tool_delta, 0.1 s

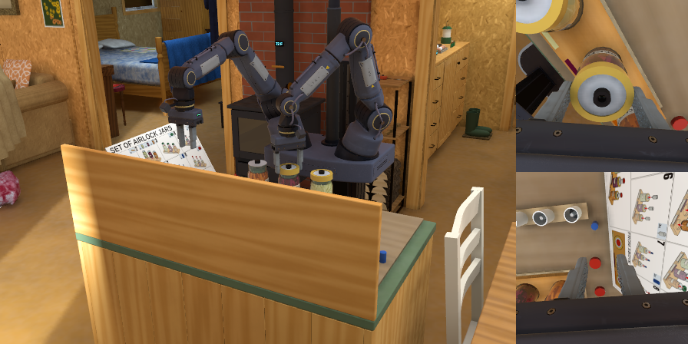R -253 533 1712, 0 100 0, -85 0 52, 36. L 85 640 1742, 0 100 0, -93 0 -36, 73. Base. Camera 783, -1 35 94, 100 3 0

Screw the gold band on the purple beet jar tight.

R500500500 L500500509500500547490 B500500500
